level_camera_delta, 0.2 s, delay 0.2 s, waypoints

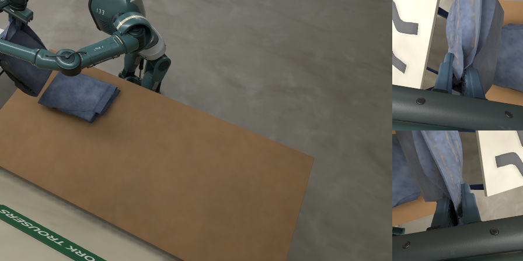R -821 772 762, -62 78 -14, -77 -56 31, 12. L -857 772 654, -36 79 50, 77 55 -31, 13. Base. Camera 1181, 0 95 32, 100 0 0

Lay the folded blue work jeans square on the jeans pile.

R501499499500500500494 L501499500500500501493 B500500474
